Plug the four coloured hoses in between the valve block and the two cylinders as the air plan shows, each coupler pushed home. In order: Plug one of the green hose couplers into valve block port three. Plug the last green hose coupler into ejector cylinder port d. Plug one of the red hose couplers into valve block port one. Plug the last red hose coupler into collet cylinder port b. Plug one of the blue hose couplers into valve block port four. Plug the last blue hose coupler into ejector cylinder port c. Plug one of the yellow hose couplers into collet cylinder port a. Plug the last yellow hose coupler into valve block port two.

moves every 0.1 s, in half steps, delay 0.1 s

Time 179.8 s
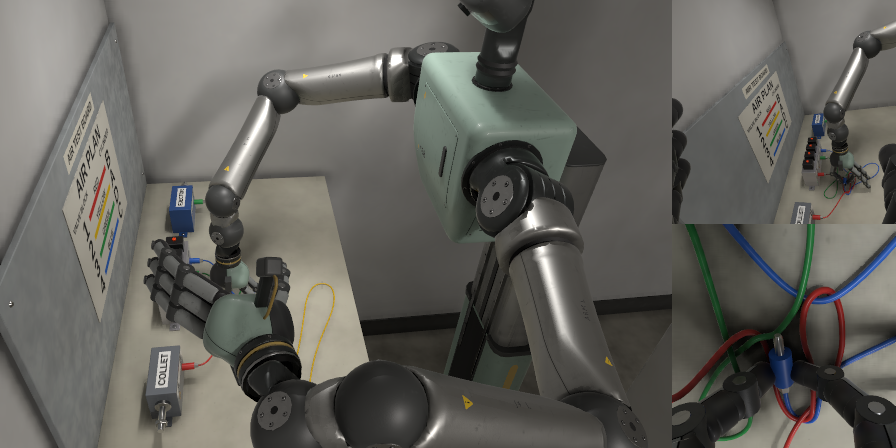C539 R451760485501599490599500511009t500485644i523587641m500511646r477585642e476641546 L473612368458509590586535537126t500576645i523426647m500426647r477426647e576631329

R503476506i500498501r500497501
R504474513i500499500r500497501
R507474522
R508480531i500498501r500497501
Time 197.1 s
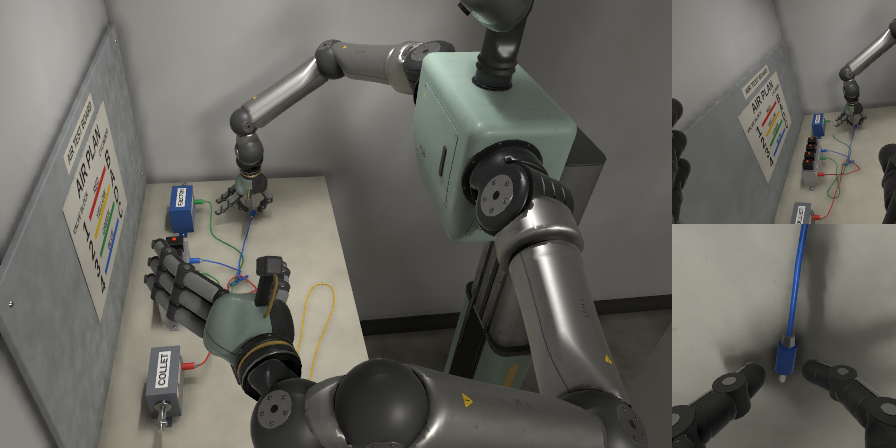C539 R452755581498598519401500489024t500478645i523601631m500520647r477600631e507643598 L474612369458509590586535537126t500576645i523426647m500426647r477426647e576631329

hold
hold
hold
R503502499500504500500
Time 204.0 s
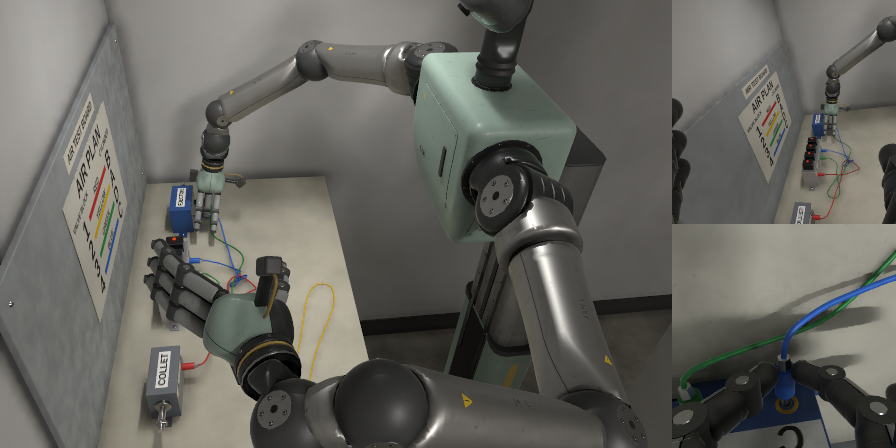C539 R420752569483598487515490402008t500487644i523588640m500512646r477579645e495640587 L473612368458509590586535537126t500576645i523426647m500426647r477426647e576632329

R496498498
R496498498
R496498500
hold
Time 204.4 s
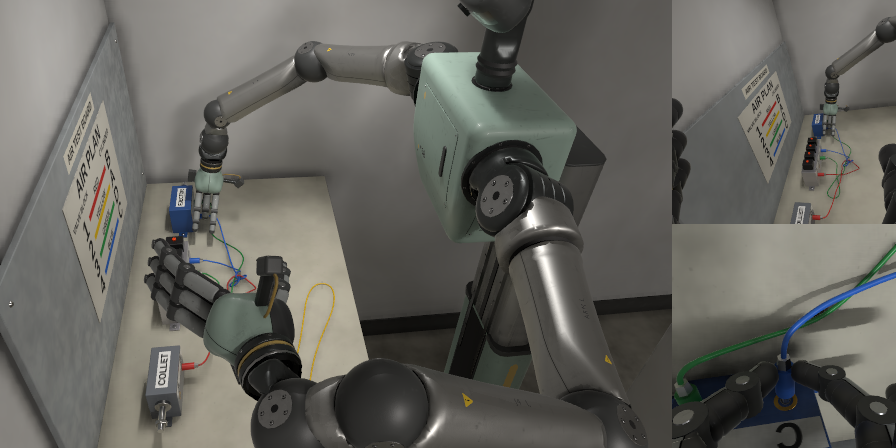C539 R419752568483598487515490402008t500487644i523588640m500512646r477579645e494641586 L474612368458509590586535537126t500576645i523426647m500426647r477426647e576632329

hold
R502498501t500510496m500483493r500499500
Rt500503499m500494498
Rt500499500m500501500r500501500
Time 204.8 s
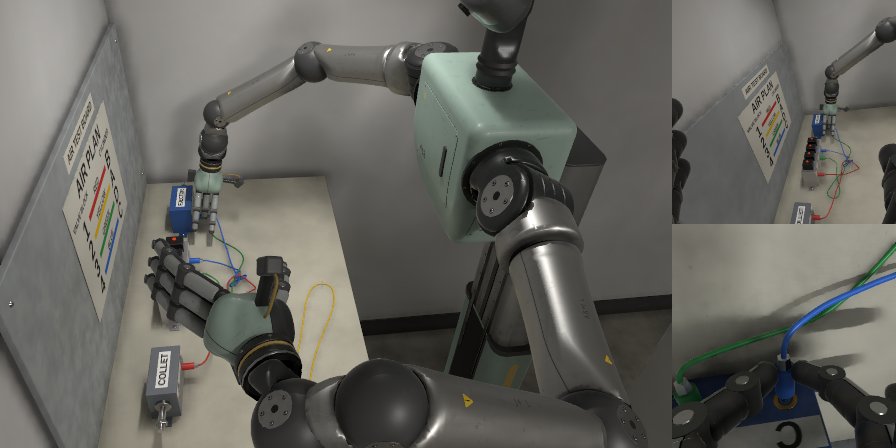C539 R419752568483598487515490402008t500487645i523588640m500513646r477578645e494641586 L473612368458509590586535537126t500576645i523426647m500426647r477426647e576632329

R504498502r500501500
R505502503t500499500
R510504503m500500499
R512506504t500497500m500502500
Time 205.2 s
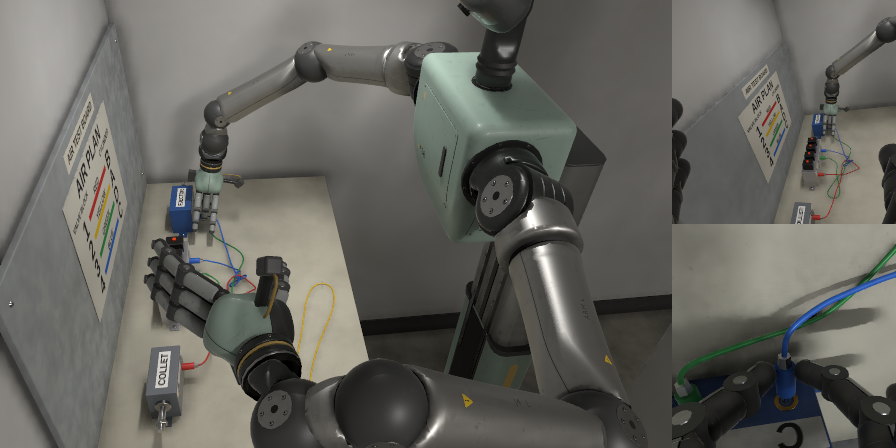C539 R419752568483598487515490402011t500485645i523588640m500514646r477579645e495641587 L473612368458509590586535537126t500576645i523426647m500426647r477426647e576632329

R510506503m500503500
R506504501m500503500
hold
Rt500498500i500506495r500510494
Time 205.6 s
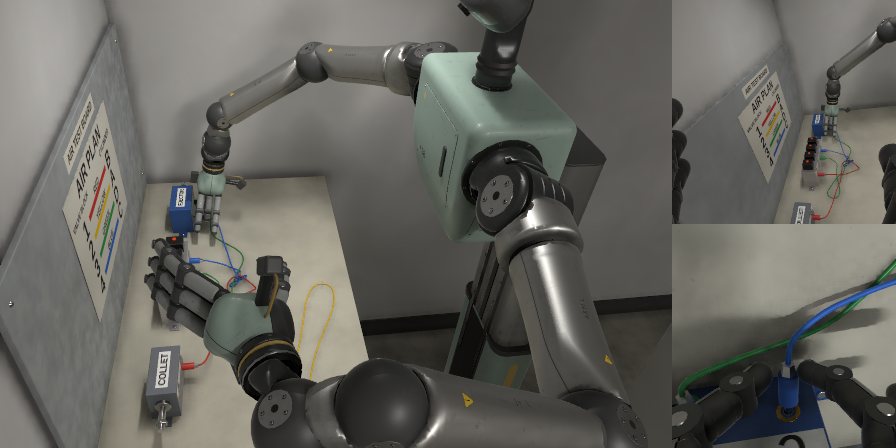C539 R420753569483598487515490402017t500483645i523589640m500518646r477580645e495641587 L473612368458510590586535537126t500576645i523426647m500426647r477426647e576632329

Ri500509493r500516490
Rt500502500i500513489m500499500r500521485
Rt500505500i500512490m500496500
R500500500r500509493
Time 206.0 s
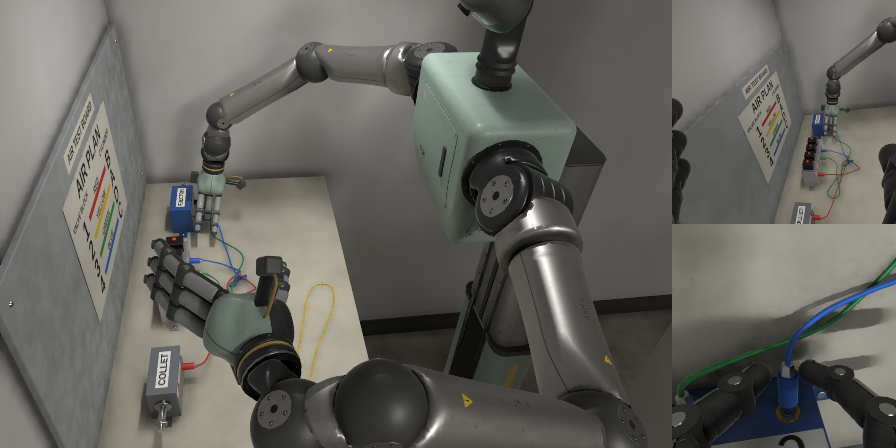C539 R420753569483598487515490402016t500484645i523596635m500517646r477599632e495641587 L473612368458509590586535537126t500576645i523426647m500426647r477426647e576632329

Rt500505500m500496500
Rt500505500m500501500
R497496501t500501500m500499500
R495494502t500508496i500503497m500485494r500497503
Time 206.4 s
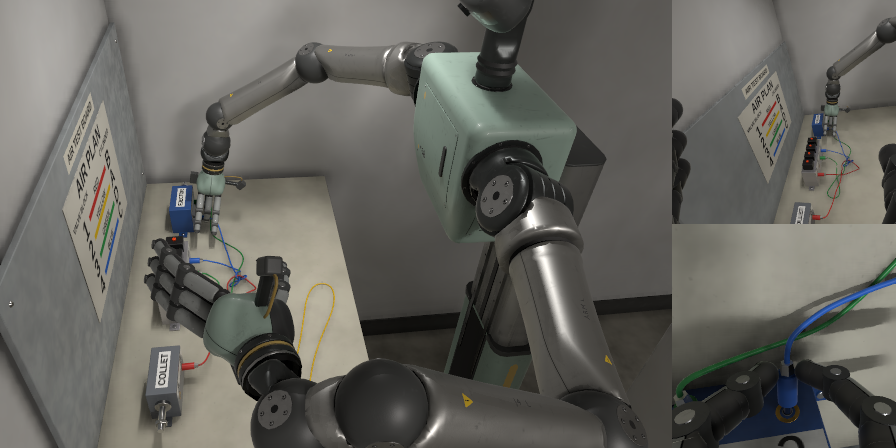C539 R420754569483598487515490402011t500488645i523598633m500516647r477603629e495641587 L474612368458509590586535537126t500576645i523426647m500426647r477426647e576632329

R492494498t500516492i500499500m500471486r500494505
R492496498t500517491i500496503m500472485r500494505
R489494499t500517491i500495504m500472485r500494505
R485494499t500520489i500497502m500469482r500494505
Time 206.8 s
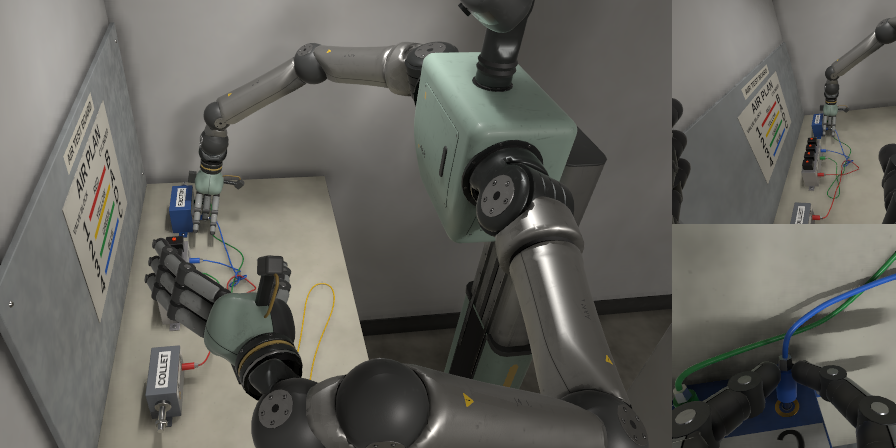C539 R419753569483598487515490402006t500489644i523591639m500513646r477596635e494642585 L474612369458509590586535537126t500576645i523426647m500426647r477426647e576632329

R483496498t500522488i500498501m500466479r500494505
R483496498t500524486m500462476r500494505
R481494497i500496502m500462475
R478494495i500494503
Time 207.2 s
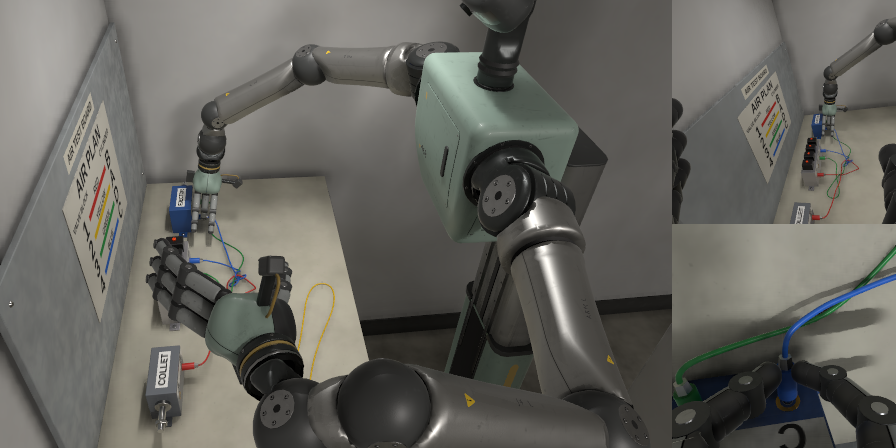C539 R415751568483598487515490402000t500494642i523588640m500505642r477589640e492641583 L474612368458509590586535537126t500576645i523426647m500426647r477426647e576631329

Rt500517491i500494503m500474484
R497506501t500513493i500495502m500480489r500502499
Rt500493503i500518487m500507504r500515488
Rm500503504
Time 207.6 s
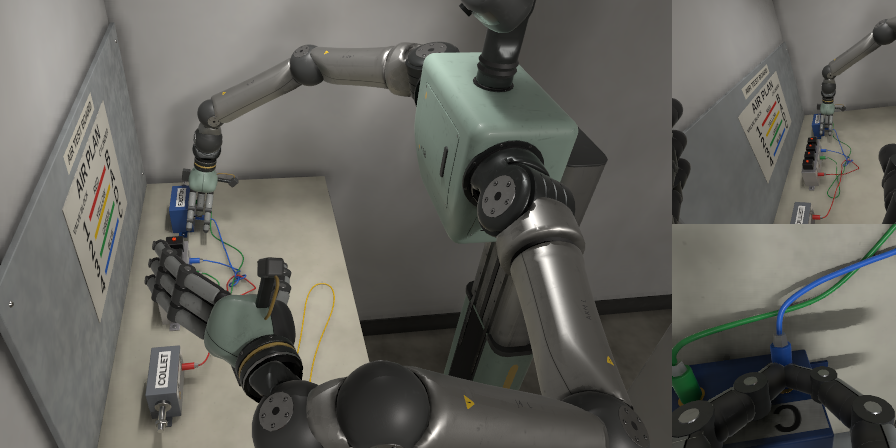C539 R415751568483598487515490402000t500493642i523587640m500506643r477592638e492641582 L474612368458509590586535537126t500576645i523426647m500426647r477426647e576631329

Rm500505504
Rt500499501m500501500
R506504501t500497501m500503500
Rt500492501m500508501
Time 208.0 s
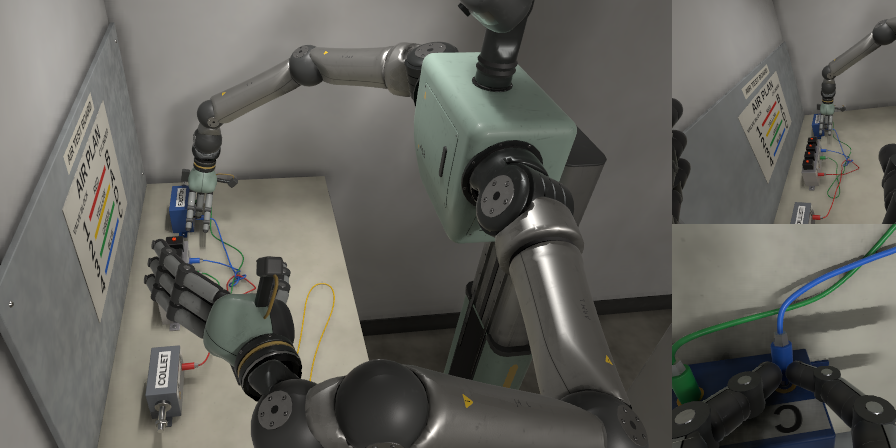C539 R415751568482598487515490402003t500489644i523602629m500509645r477602629e492642583 L474612368458509590586535537126t500576645i523426647m500426647r477426647e576632329

R506504501t500490501m500510501
Rt500491501m500508501
R504502502
R504504502t500498500
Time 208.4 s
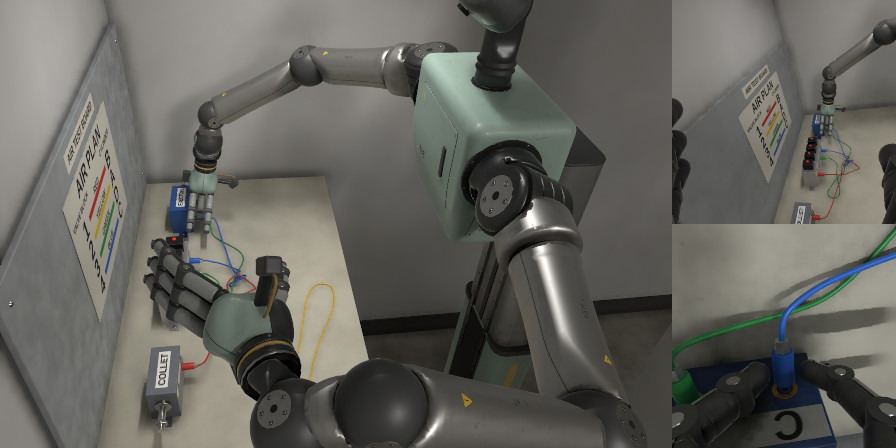C539 R415752568483598487515490402022t500480645i523602629m500519646r477603629e492642583 L473612368458510590586535537126t500576645i523426647m500426647r477426647e576632329

hold
hold
R519502503
R532506503
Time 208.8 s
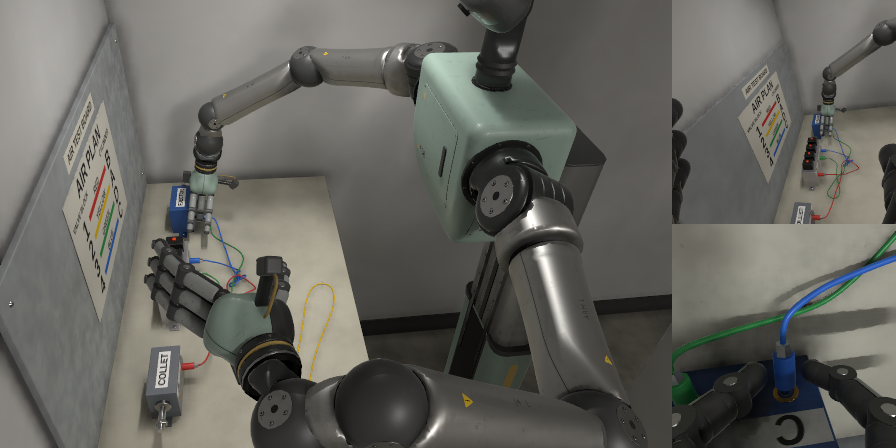C539 R416753568483598487515490402023t500479645i523602629m500519646r477603629e493642584 L473612368458509590586535537126t500576645i523426647m500426647r477426647e576632329

R525504504
hold
hold
hold
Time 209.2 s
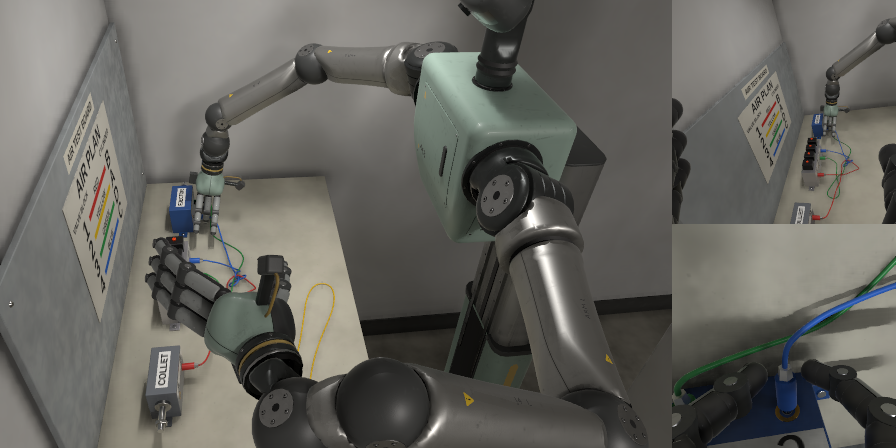C539 R419754568483598487515490402023t500479645i523602629m500519646r477603629e495642586 L474612369458510590586535537126t500576645i523426647m500426647r477426647e576632329

hold
hold
Rt500503500m500497500
Rt500504500m500495500
Rt500504500
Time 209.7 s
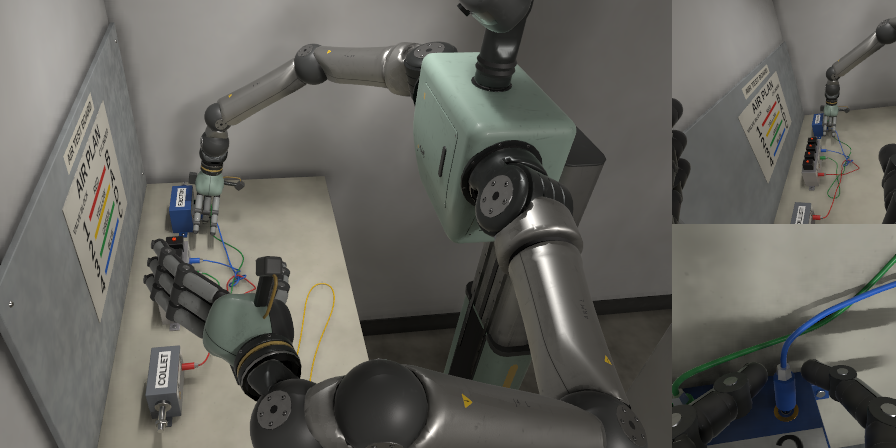C539 R419754568483598487515490402020t500480645i523602629m500518646r477603629e495642586 L473612368458509590586535537126t500576645i523426647m500426647r477426647e576632329

Rt500504500m500495500
Rt500504500m500495500
R502500501t500504500m500495500
Rt500501500m500498499
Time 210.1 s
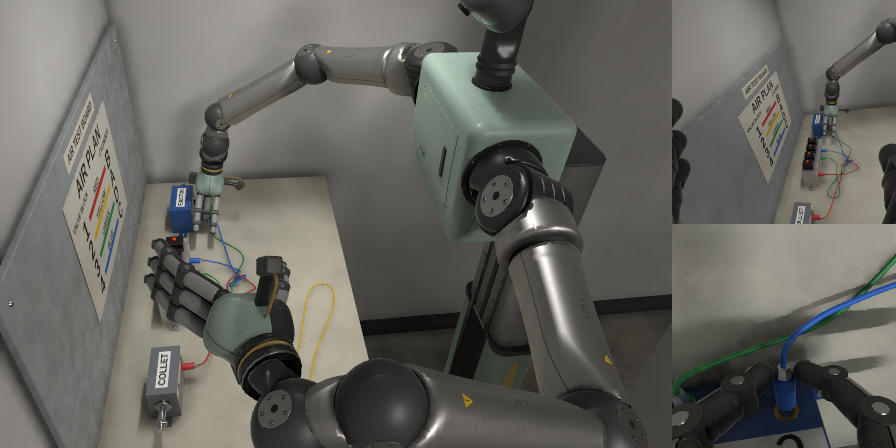C539 R419754568483598487515490402012t500484645i523602629m500513647r477603629e495642586 L473612368458509590586535537126t500576645i523426647m500426647r477426647e576632329

Rt500510496i500498502m500483492r500497503
Rt500520490i500495504m500469482r500494505
Rt500527484i500494505m500461473r500494505
Rt500523487i500494505m500467478r500494505
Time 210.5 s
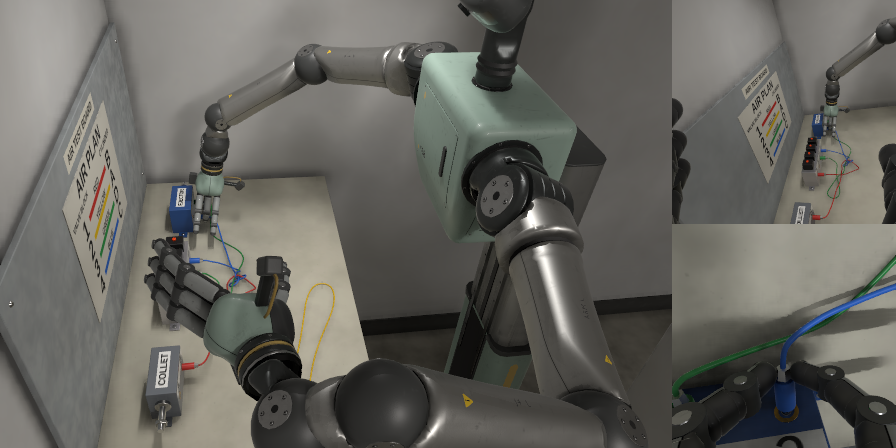C539 R419754568483598487515490402003t500488643i523598632m500508645r477598633e495642586 L474612368458509590586535537126t500576645i523426647m500426647r477426647e576632329

Rt500523487i500494505m500466477r500494505
R496496500t500524487i500493505m500464476r500493505
R493494501i500493504r500494504
R488492501i500493504r500496503
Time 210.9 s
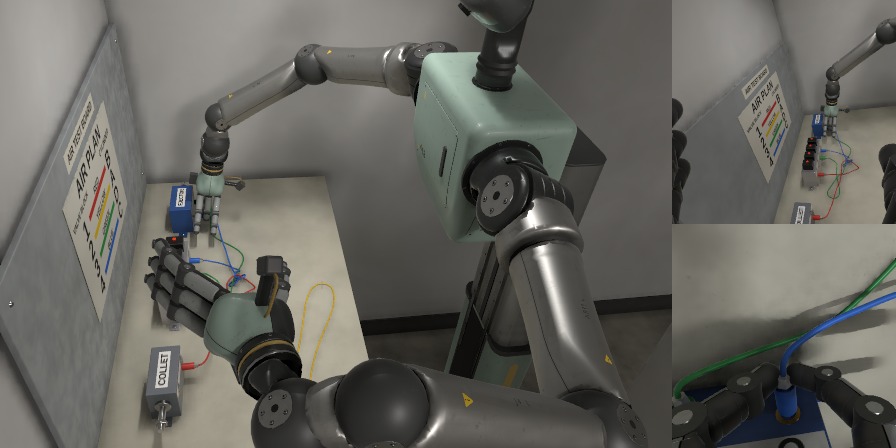C539 R419754569483598487515490402002t500489643i523592638m500509645r477591638e494642586 L474612369458509590586535537126t500576645i523426647m500426647r477426647e576632329

R485492499i500493504r500495503
R481492497i500493504
R478492495i500493504r500498501
R475492496i500493503r500498501
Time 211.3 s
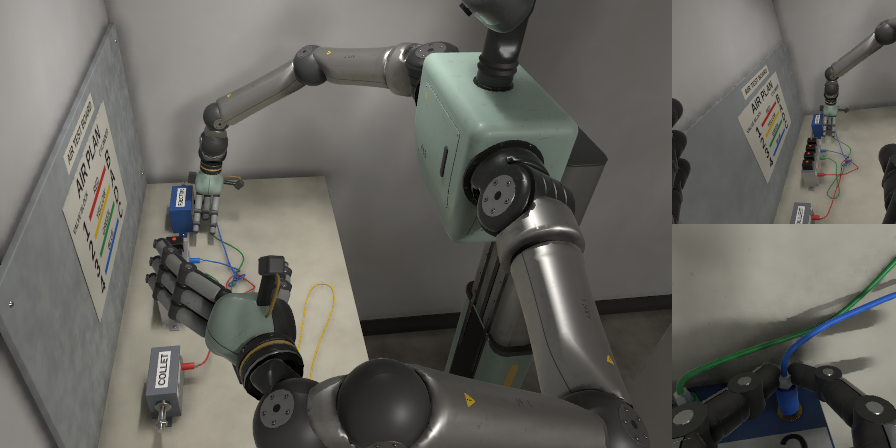C539 R419754569484598488515490402002t500489643i523582643m500509645r477586642e493643584 L474612369458509590586535537126t500576645i523426647m500426647r477426647e576631329

R473490495
R475490496
Rm500463475r500497501
hold
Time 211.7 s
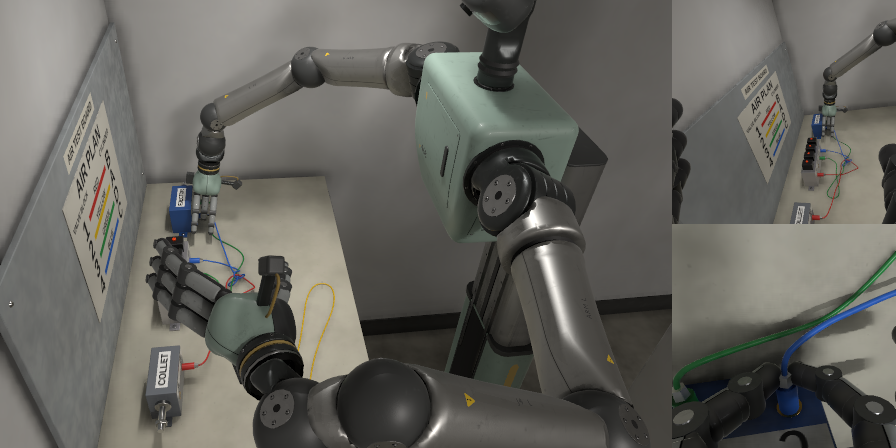C539 R418754569485598488515490402002t500490643i523577645m500509645r477584642e492643582 L474612369458509590586535537126t500576645i523426647m500426647r477426647e576631329

Rr500497501
Rr500496502
R481490497t500520489i500503499m500466478r500499500e498492495
R492494498t500508496i500510495m500482491r500509495e504490505
R496494498t500494501i500518490m500503500r500514492
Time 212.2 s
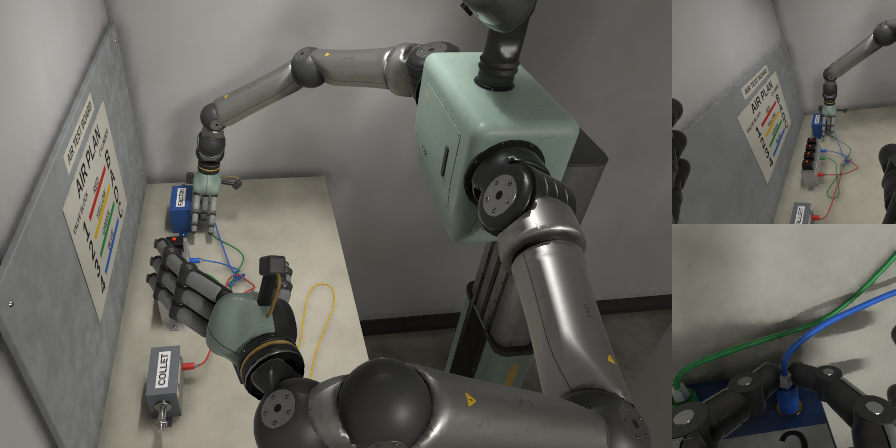C539 R418754569484598488515490402003t500489643i523579644m500509645r477580644e492642583 L474612368458509590586535537126t500576645i523426647m500426647r477426647e576631329

R496494498t500489502i500517489m500510501r500518489
R496484498t500489502i500513491m500512501r500514490
R504468497t500491502i500509493m500510501r500510492
R519454481500498500500t500496501m500504501r500505496
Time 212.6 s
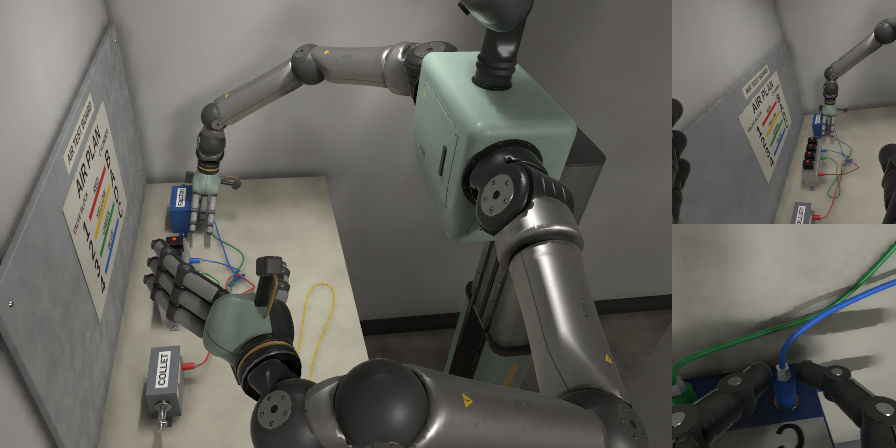C539 R417752568483598487515490402022t500480645i523598633m500519646r477599632e493640586 L473613368458510590586535537126t500576645i523426647m500426647r477426647e576631329

R535448450499492502500t500499500i500504497m500500501
R543454426499484502500t500501500m500498500
R546470411502480501500
R546482402502478501500
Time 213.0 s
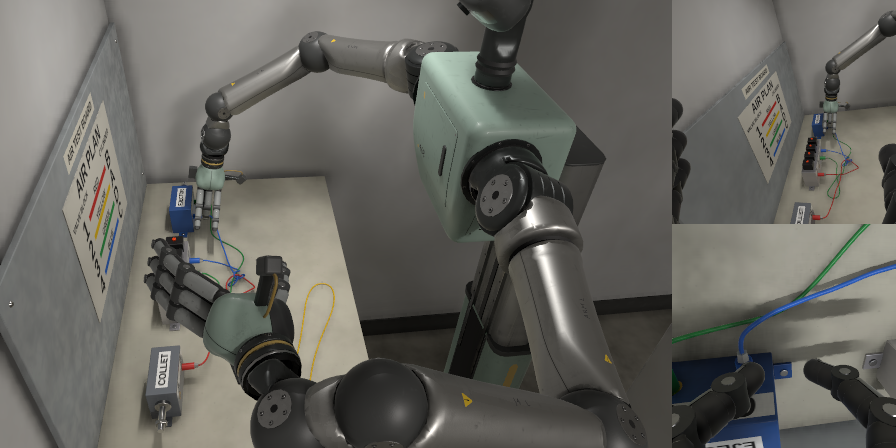C539 R424742556483597486523490403025t500478645i523603629m500520647r477602630e497635591 L474612369458509590586535537126t500576645i523426647m500426647r477426647e576631329

R546488398502476501500e489490490
R545492400499476502500
R546494402499476502500
R549496401502476501500
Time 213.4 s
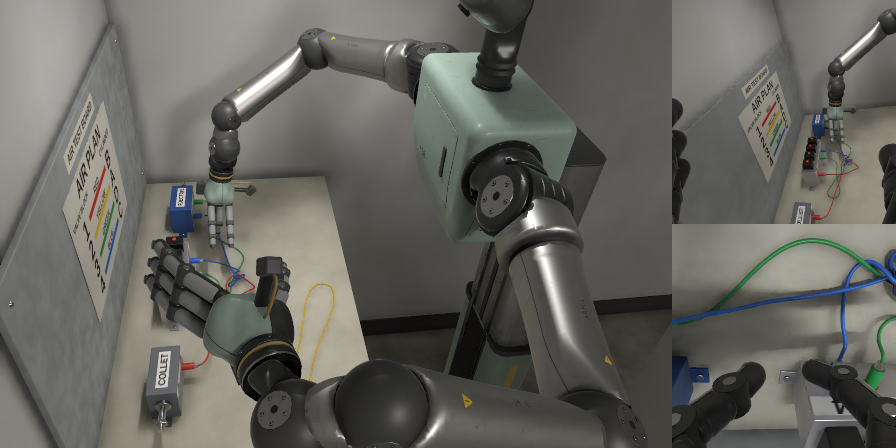C539 R434740534484597484539491409024t500478645i523603629m500520647r477602630e495634589 L473613368458509590586535537126t500576645i523426647m500426647r477426647e576632329

R548496403502476501500
R545498404499476502500
R545498400499476502500e469506455
R543498403501476503500e465504446
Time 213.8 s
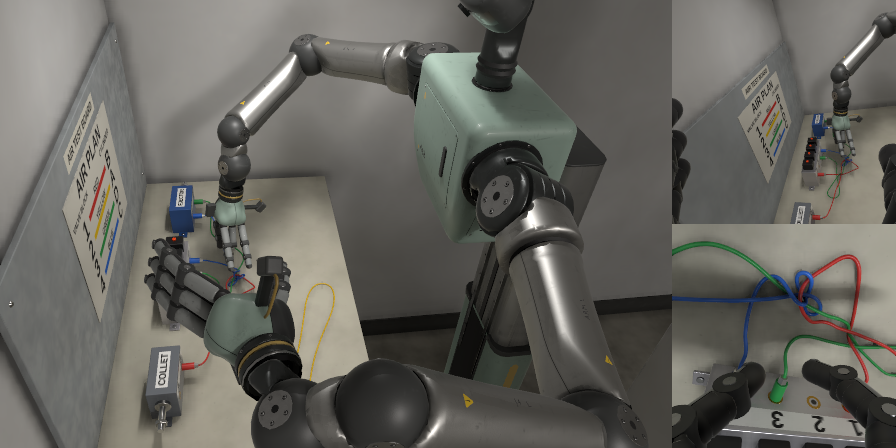C539 R444739512486597482556493417024t500478645i523603629m500520647r477602630e489636581 L474612368458509590586535537126t500576645i523426647m500426647r477426647e576631329

R544498401501476503500e467510442
R546500402499476502500e469512439
R546500402499478502500e469510434
R549502401499476502500e470510428
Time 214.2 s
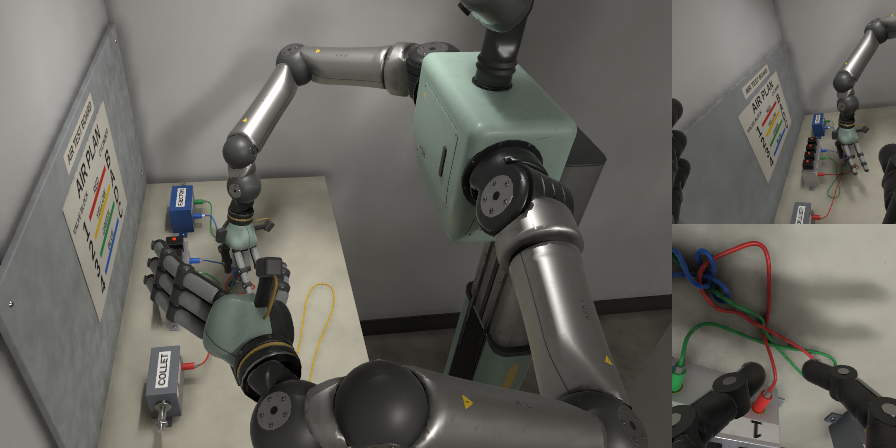C539 R453739490488597480570494429024t500478645i523603629m500520647r477602630e482638567 L473612368458509590586535537126t500576645i523426647m500426647r477426647e576631329

R546500402499476502500
R544500401499476502500
R545502404499476502500
R545502404499476502500
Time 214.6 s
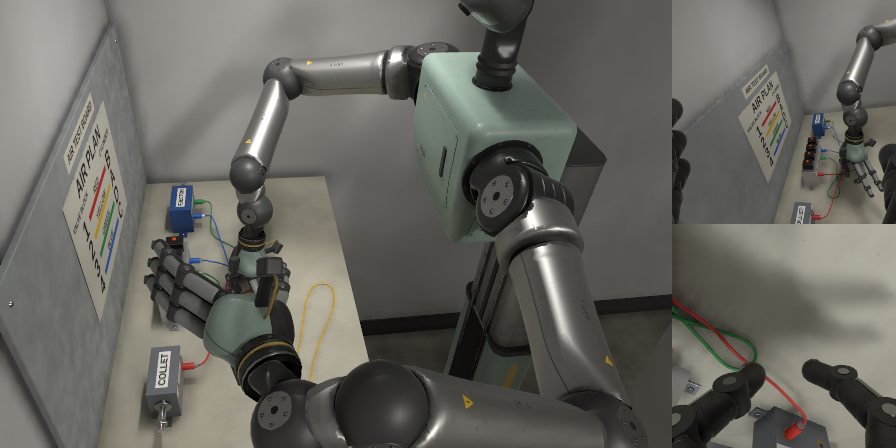C539 R463740468490597477582495443024t500478645i523603629m500520647r477602630e477641550 L473612368458509590586535537126t500576645i523426647m500426647r477426647e576631329

R545504404500478504500
R545504404498478504500e493506404
R546504402499476502500e500508405
R544506401499476502500e507512404
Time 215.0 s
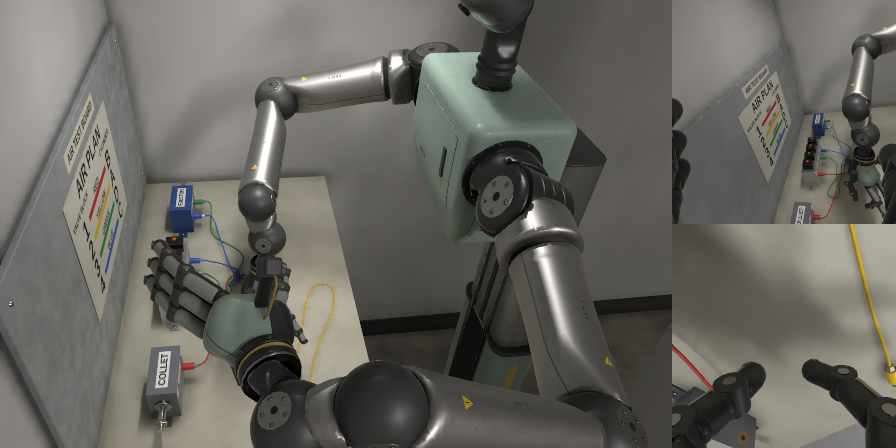C539 R473741446492597476591496458024t500478645i523603629m500520647r477602630e476643530 L473612368458509590586535537126t500576645i523426647m500426647r477426647e576631329

R546510402498476504500e512512403
R544512406498476504500
R545516409499476502500
R541528417499476502500
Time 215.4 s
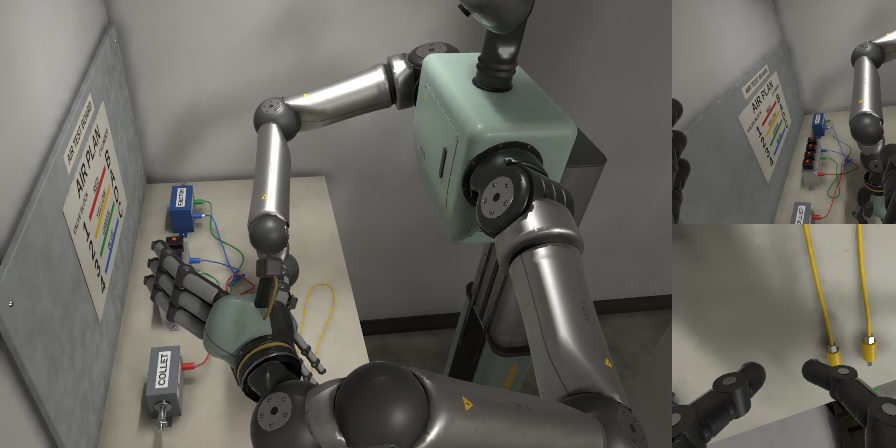C539 R484745421496596474597498478024t500478645i523603629m500520647r477602630e480646509 L473612368458509590586535537126t500576645i523426647m500426647r477426647e576632329

R530540437498478504500
R519542458496480503500
R507534486497484501500
R504522502497490501500
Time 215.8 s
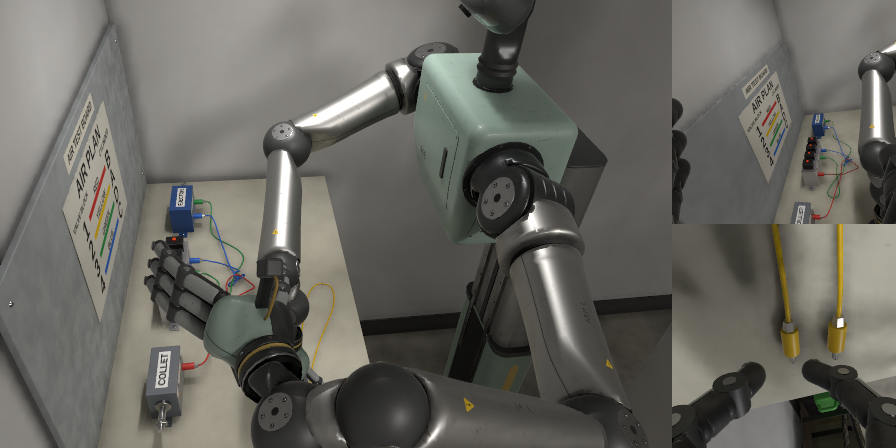C539 R488753411499596473600499493024t500478645i523603629m500520647r477602630e485651499 L474612368458509590586535537126t500576645i523426647m500426647r477426647e576632329

R500508504
R501500503500500500500
hold
hold
